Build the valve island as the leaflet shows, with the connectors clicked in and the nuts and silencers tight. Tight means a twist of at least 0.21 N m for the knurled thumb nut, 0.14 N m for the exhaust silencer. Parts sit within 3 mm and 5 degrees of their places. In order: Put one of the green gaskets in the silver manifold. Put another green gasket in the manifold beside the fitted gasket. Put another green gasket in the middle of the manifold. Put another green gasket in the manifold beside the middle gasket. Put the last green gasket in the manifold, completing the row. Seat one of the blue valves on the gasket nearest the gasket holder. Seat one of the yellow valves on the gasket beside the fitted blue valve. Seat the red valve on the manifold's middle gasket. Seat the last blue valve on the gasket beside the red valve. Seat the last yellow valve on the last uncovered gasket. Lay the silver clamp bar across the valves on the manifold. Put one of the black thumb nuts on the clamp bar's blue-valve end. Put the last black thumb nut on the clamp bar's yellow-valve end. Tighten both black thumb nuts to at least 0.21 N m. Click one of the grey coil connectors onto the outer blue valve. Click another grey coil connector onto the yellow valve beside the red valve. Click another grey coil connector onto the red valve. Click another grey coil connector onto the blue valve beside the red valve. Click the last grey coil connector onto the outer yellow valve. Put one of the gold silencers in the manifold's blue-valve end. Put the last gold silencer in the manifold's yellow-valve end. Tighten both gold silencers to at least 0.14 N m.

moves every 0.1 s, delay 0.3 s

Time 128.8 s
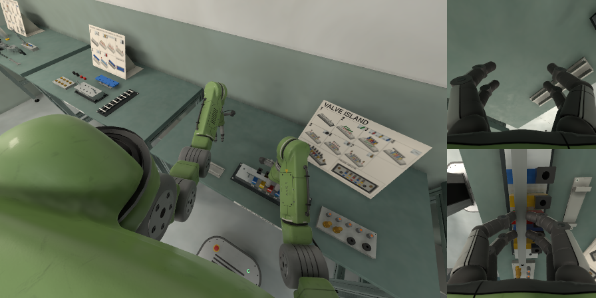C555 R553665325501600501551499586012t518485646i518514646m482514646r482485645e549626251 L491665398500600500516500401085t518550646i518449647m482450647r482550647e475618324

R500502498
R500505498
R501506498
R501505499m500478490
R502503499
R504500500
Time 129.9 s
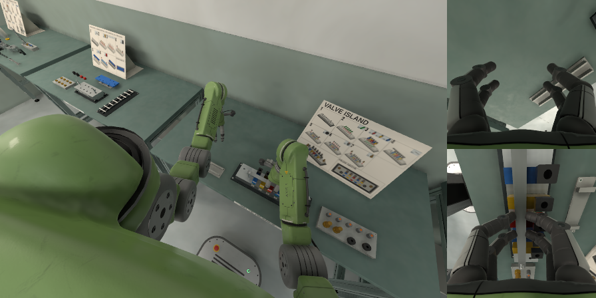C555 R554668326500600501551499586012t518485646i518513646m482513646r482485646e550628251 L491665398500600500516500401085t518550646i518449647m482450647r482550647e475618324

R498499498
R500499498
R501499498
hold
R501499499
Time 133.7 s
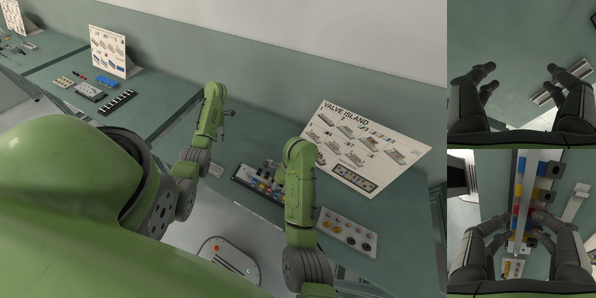C555 R558662322500600501528499596034t518475647i518525646m482526647r482475647e550625249 L491665398500600500516500401085t518550646i518449647m482450647r482550647e475618323

R538499472499442501500
R537500472500443501500
R536500472500444501500
R536501471500444502500
R537503471500443502500
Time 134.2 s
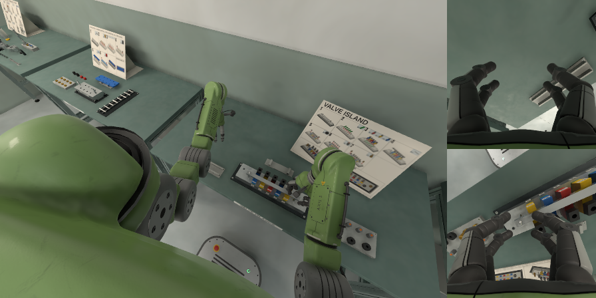C555 R576659308498600499436499577034t518475647i518525646m482525646r482475647e554618239 L491665398500600500516500401085t518550646i518449647m482450647r482550647e475618324

R538506471501442502500e505496493
R537509472501443502500e506502496
R537510472501443502500e507504497
R536510472501443502500e508500498
R536509472502443502500e510500499
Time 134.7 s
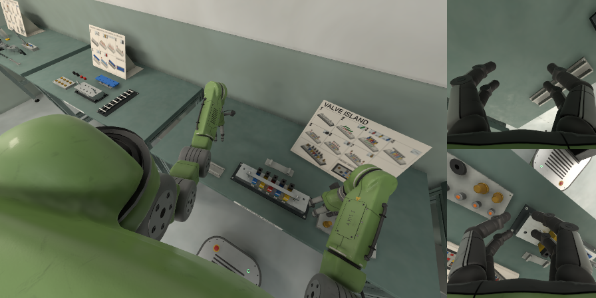C555 R596661294495600497401495486034t518475647i518525646m482525646r482475647e556612233 L491665398500600500516500401085t518550646i518449647m482450647r482550647e475617324

R536509472502443503500e511500500
R537509471502443503500e514500501
R537509471503443503500
R536509472503443503500
R535510473503445503500e518497502
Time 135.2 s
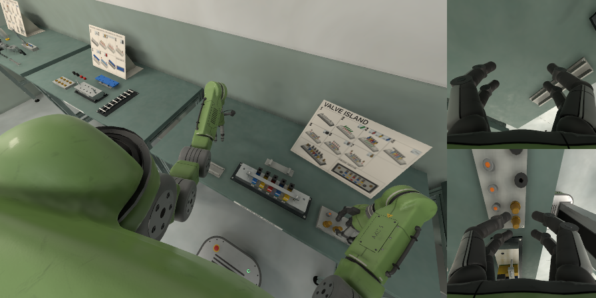C555 R614666280493600495461493408034t518475647i518525646m482525646r482475647e560613232 L491665398500600500516500401085t518550646i518449647m482450647r482550647e475618324

R533512475503449504500
R526514479502458503500
R518513486502471501500
R509511492501484500500
R503505496
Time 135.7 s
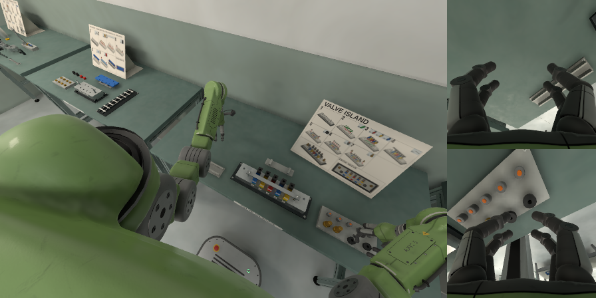C555 R632671266491599493553499415034t518475647i518525646m482525646r482475647e569610232 L491664398500600500516500401085t518550646i518449647m482450647r482550647e475618324

R500500498500498499500
hold
hold
R500507500
R500514501
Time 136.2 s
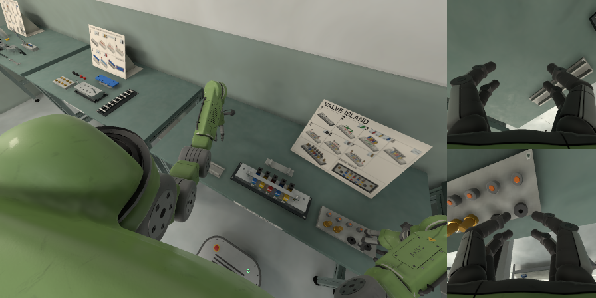C555 R636675263492599493570500428034t518475647i518525646m482525646r482475647e572610232 L491664398500600500516500401085t518550646i518449647m482450647r482550647e475618324

R499515501
R499510500
R500505499
hold
hold
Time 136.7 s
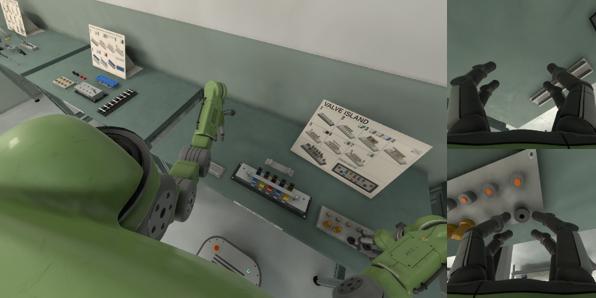C555 R636680264492599492569500428034t518475647i518525646m482525646r482475647e572612233 L491664398500600500516500401085t518550646i518449647m482450647r482550647e475618324

hold
Rt500503500i500498500m500498500r500503500
R499499499t500505500i500495500m500496500r500505500
Rt500505500r500505500
Rt500505500i500495500m500496500r500505500
Ri500495500m500496500r500504500
Rt501500500i500501500m500496500
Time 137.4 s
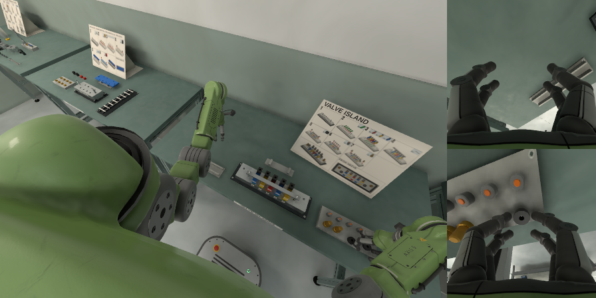C555 R636681264492599493569500428030t518478647i518523646m482523646r482478647e572613233 L491664398500600500516500401085t518550646i518449647m482450647r482550647e475618324

R500500499t500505498i500492497m500494498r500506498
Rt500511496i500485495m500488496r500513495
Rt500515494i500479492m500484493r500517492
Rr500513494
Rt500515495m500493497r500507497
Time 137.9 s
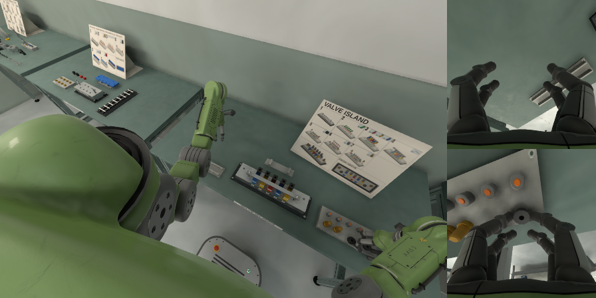C555 R636681264492599493569500428024t519481647i518521647m482517646r482484646e572613233 L491664398500600500516500401085t518550646i518449647m482450647r482550647e475618324

Rt500513496i500481494m500495499r500505499
R499498500i500482494m500496499r500504499
R498490500t500511496i500484495m500498500r500502500
R496480502t500508497i500488496m500501501r500499501
R487475507t500506498i500490497m500504502r500496502
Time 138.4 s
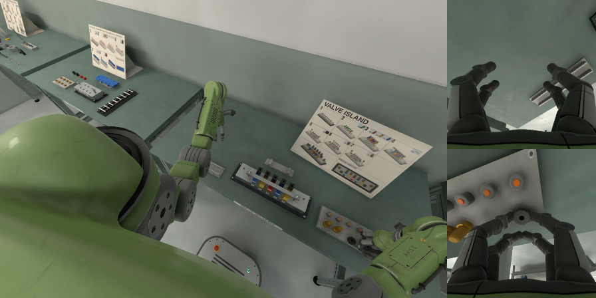C555 R636681264492599493569500428021t518482647i518519646m482507642r482495642e572613233 L491664398500600500516500401085t518550646i518449647m482450647r482550647e475618324

R477475514t500505499i500492498m500505502r500495502
R465478522t500504499i500494499m500506502r500494502
R456481528i500495498m500505501r500495501e480504500 Le500498501
R451485531t500504499i500496499m500504501r500496501e480507500
R449487533t500503499m500503501r500497501e483506501
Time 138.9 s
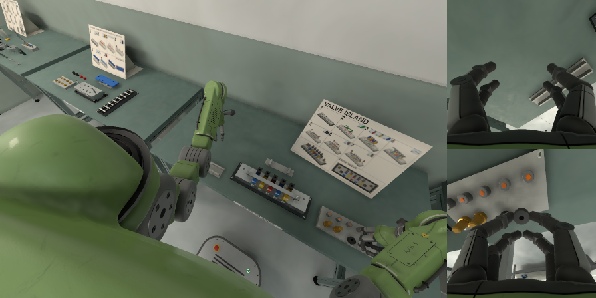C555 R631672267493599493569500428022t518481647i518520647m482511644r482492644e569610232 L491664398500600500516500401085t518550646i518449647m482450647r482550647e474618324

R450487533t500504498m500501500e486505503 Le500500501
R450487532i501493498m500499499r500501500
R450487532t500505498i501493498
R450488532t500507498i501489496m500495498r500505498
R449490532t500510497i501485495m500492498r500508497
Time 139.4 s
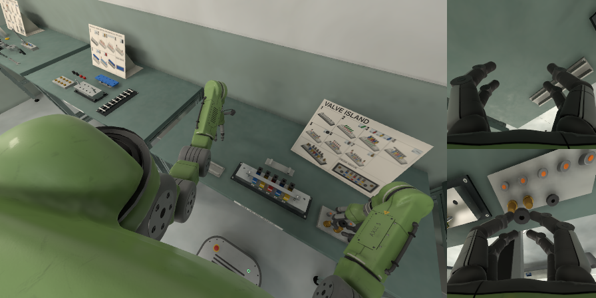C555 R607663283494600493569499428023t518481647i518521647m482516646r482486646e559611232 L491664398500600500516500401085t518550646i518449647m482450647r482550647e475617324

R449492533i501485495m500492498r500508497
R450495533i501486495m500496498r500504498
R450498533t500507497i501489496m500501500r500499500
R450500532t500506498i501491497m500505501r500496501
R449500532t500504498i501493498m500506502r500494502e492497523
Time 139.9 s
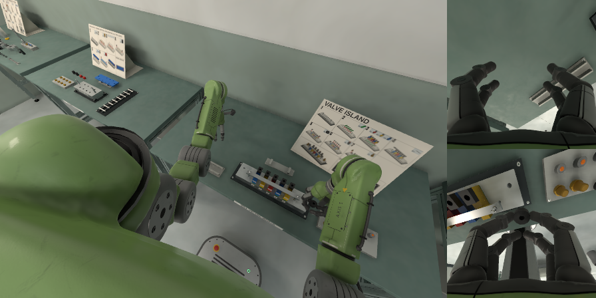C555 R582657300493599492570499428022t518482647i518520647m482509643r482493643e555610236 L491663398500600500516500401085t518550646i518449647m482450647r482550647e475616324

R450500532i501493499e491495525
R450500532t500507498i501490497m500500501r500500501
R450501532t500510497i501486495m500494498r500506498
R450500533t500512496i501483493m500491496r500509496
R453500530t500510496i501485494m500494497r500506497
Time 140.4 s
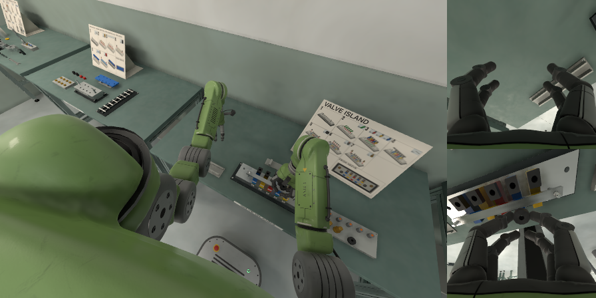C555 R556658317493599492570499428023t518481647i518520647m482513644r482489644e551610247 L491664398500600500516500401085t518550646i518449647m482450647r482550647e475617324

R459500527t500509497i501488496m500501500r500499500
R469501519t500507497i501490497m500503501r500497501
R481502512t500507498i501491498m500504502r500496502
R491502504i501491498
R498500501t500508497i501489496m500500501r500501500
